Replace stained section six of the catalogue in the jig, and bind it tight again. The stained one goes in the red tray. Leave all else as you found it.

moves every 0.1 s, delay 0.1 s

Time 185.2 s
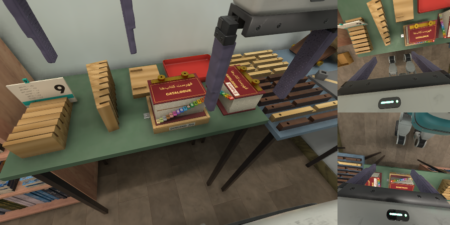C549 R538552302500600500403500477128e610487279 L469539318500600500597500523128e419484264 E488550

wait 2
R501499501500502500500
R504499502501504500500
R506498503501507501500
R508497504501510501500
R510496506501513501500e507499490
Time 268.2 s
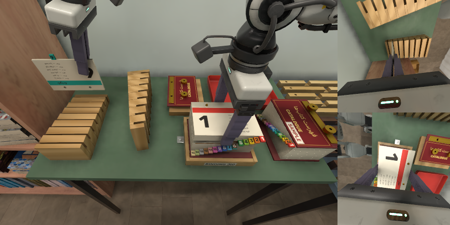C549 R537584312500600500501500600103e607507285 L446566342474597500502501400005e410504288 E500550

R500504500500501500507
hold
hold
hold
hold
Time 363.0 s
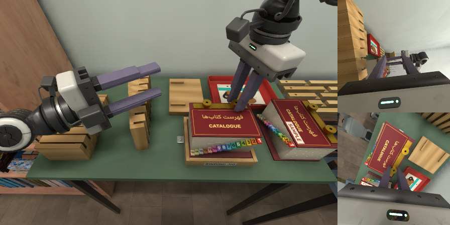C550 R547577322500600500487500599022e611509283 L498557322587500550500400500056e373536259 E500550

R499500499499558500500
R499500499499558500500e497490497
R499500499500559500500
R499500499500559500500
R500501499499558500500e497490497
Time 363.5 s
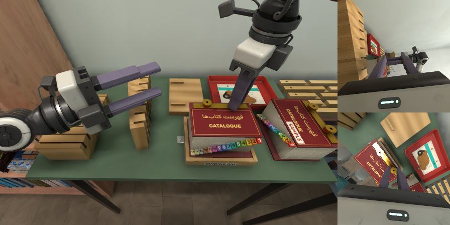C550 R547577322500600501577499564022e610505281 L498556322587500550500400500056e373536259 E500550

R500500499499558500500
R499500499500559500500
R499501499500559500500e496489496
R499501499500559500500
R499501499500559500500
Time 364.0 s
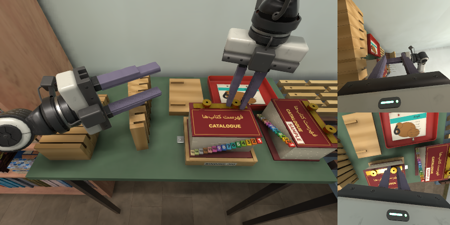C549 R547577322500600500591500459022e608499280 L498557322587500550500400500056e373536259 E500550

R500501499500558501500e494487495
R500501499500555501500
R500501499500542500500
R499500500500527500500
R499500500500521500500
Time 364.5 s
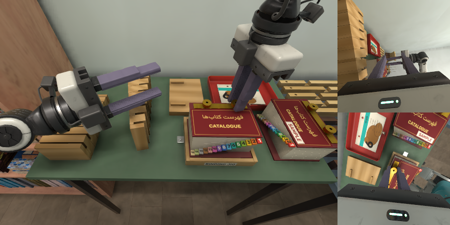C549 R547577322500600500520500402022e605493277 L498557322587500550500400500056e373536259 E500550

R499500500500520500500
R500500499500519500500
R500500499500519500500
R499501500500523500500
R499501500500526500500
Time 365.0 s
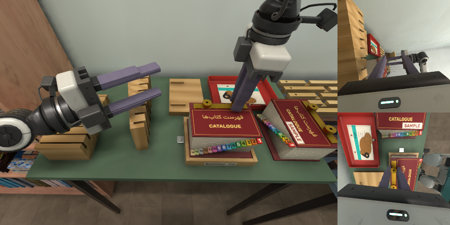C550 R547577322500600500481500402022e603491276 L498557322587500550500400500056e373536259 E500550

R499501500500528500500e491488496
R499501499499527500510e476473489
R499501500500516500500e476474489
R499500500500503500500
R500500500500492500500
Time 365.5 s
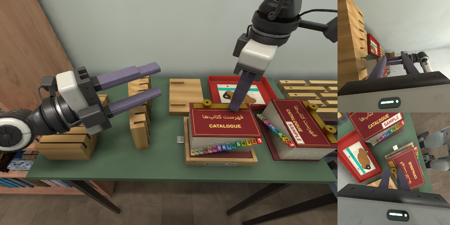C549 R547578322500600500444500417032e595481273 L498557322587500550500400500056e373536259 E500550

R501500500500485500500
R500500500500482500500
R500500500500481500500
R500500500500481500500
R500500500500479500500e509510504
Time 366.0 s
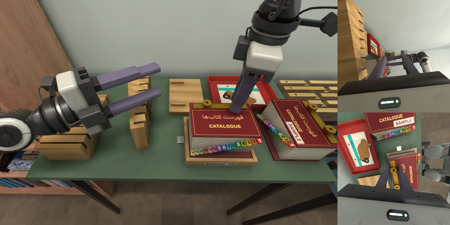C549 R547578322500600500470500405032e598483274 L498557322587500550500400500056e373536259 E500550

R500500500500466500500e518523510
R500500500500452500500e520528511
R501501501500445500500
R500500500500443500500
R500500500500443500500
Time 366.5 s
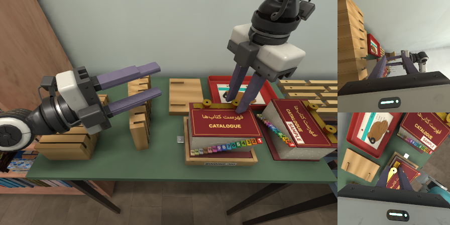C549 R547578322500600500549500413032e605494278 L498557322587500550500400500056e373536259 E500550

R500500500500443500500e506511503
R500500500500443501500
R500500500500443500500
R500501500500444500500e504509504
R499500500500444500500
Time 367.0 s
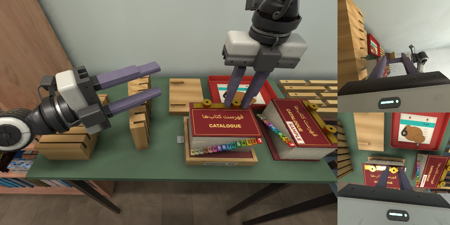C549 R547577322500600500600500503032e608501280 L498556322587500550500400500056e373536259 E500550

R499500500500443501500
R500501500500443500500e503509502
R501500500500443500500
R500499500500443500500
R500500500500443500500e503508502
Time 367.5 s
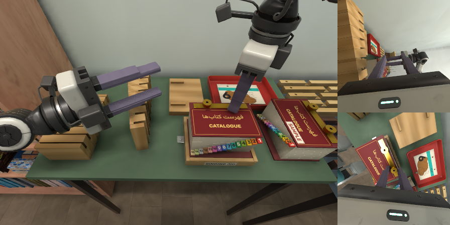C549 R547577322500600500543500590032e610506282 L498556322587500550500400500056e373536259 E500550

R500501500500443500500
R500500500500443500500
R500500500500443500500e501506502
R500500500500443500500
R500500500500443500500
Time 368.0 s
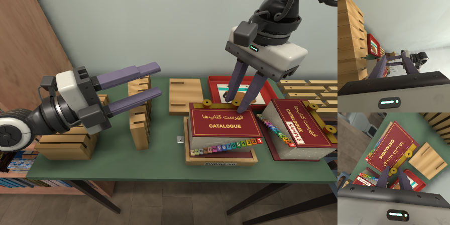C549 R547578322500600500432500573032e611511284 L498557322587500550500400500056e373536259 E500550

R500500500500443500500e501507502
R499500500500445500468
R500500500500464500500
R500501500500486500500
R500500500
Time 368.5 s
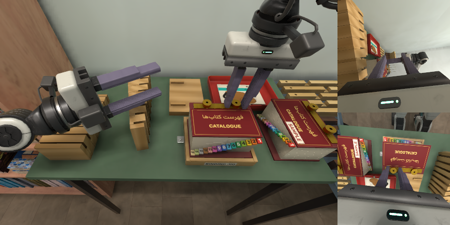C549 R547578322500600500400500506024e612515284 L498557322587500550500400500056e373536259 E500550

hold
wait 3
R500500500500524500500
R500500500499548500500e498491498
R500500500499557500500
R500500500500558500500
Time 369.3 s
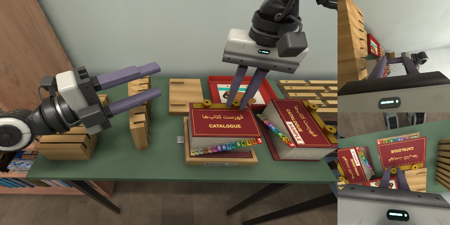C549 R547578322500600500408500540021e612513284 L498557322587500550500400500056e373536259 E500550

R500500500500557500500
R500500500500557500500e498491498
R500500500500558500500
R500500499500558500500
R500500499499557500500e497490497
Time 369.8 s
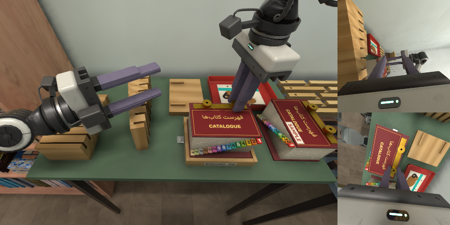C549 R547578322500600500505500600021e611508283 L498557322587500550500400500056e373536259 E500550

R500500499499557500500
R500500499500558500500
R500500499500557500500
R499500500499557500500e495488497
R499499500499558500500
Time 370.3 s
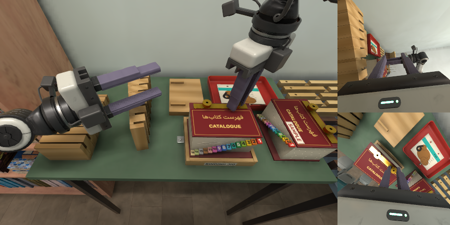C550 R547578322500600500586500551021e610504281 L498557322587500550500400500056e373536259 E500550

R499499499500559500500
R500500500500488500500e501502500
hold
hold
hold
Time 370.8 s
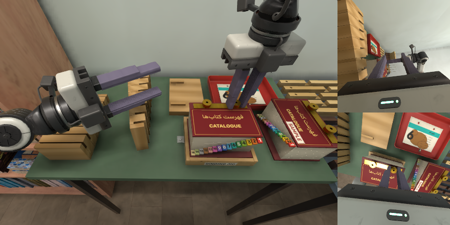C550 R547577322500600500598500521022e609502281 L498556322587500550500400500056e373536259 E500550

hold
R500500500500524500500
R500500500500549500500
R500500501500558500500e495487496
R500500501500555499500
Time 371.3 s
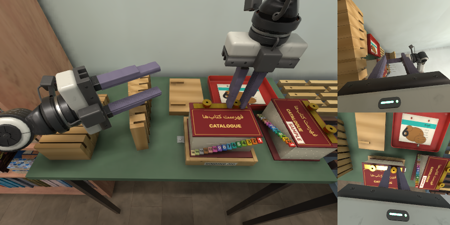C549 R547578322500600500599500485021e608500280 L498556322587500550500400500056e373536259 E500550

R500500500500535499500
hold
hold
hold
R499500501500502500512
hold
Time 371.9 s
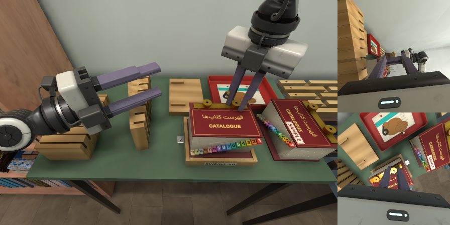C549 R547578322500600500579499438022e606497279 L498557322587500550500400500056e373536259 E500550

hold
hold
hold
hold
R501500499
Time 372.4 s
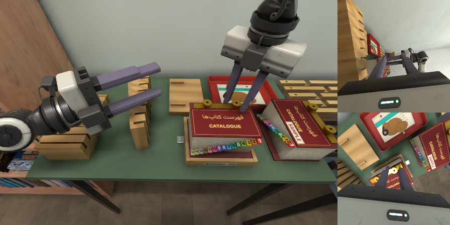C549 R547578322500600500578499437034e606497279 L498557322587500550500400500056e373536259 E500550

hold
hold
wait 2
R500495500
R500488500500500500536
R501478500
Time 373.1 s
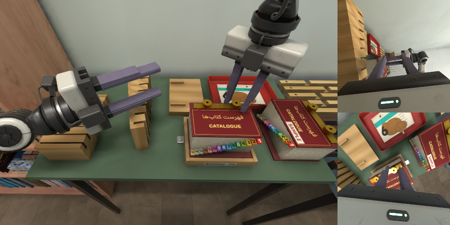C549 R547577322500600499577499437034e606497279 L498557322587500550500400500056e373536259 E500550

R503470499
R509462496
R517461492
R529471487
R538484483e528504472
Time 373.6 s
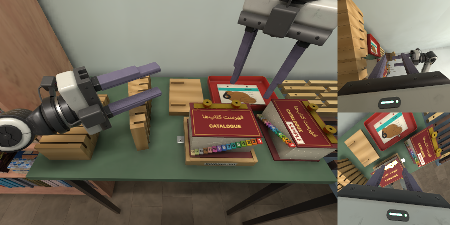C549 R551560320500600500577500437070e609492273 L498557322587500550500400500056e373536259 E500550

R538493482e527508473
R531498485e523510478
R522501490
R513501494
R506500497
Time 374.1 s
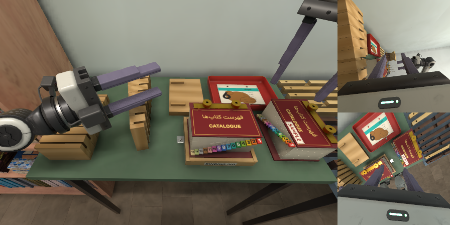C549 R569555312500600500577500437070e622497261 L498557322587500550500400500056e373536259 E500550

hold
R500500500500500500500
hold
hold
hold
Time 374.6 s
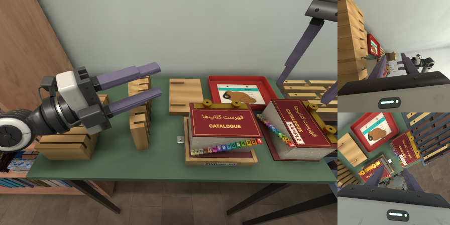C549 R570555311500600500577500437070e623497260 L498557322587500550500400500056e373536259 E500550

hold
hold
hold
hold
hold
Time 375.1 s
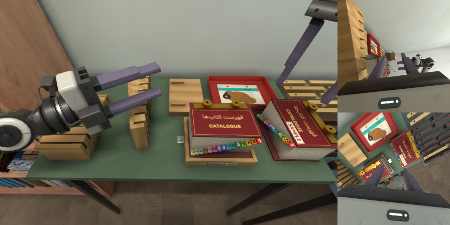C549 R570555311500600500577500437070e623497260 L498557322587500550500400500056e373536259 E500550

done
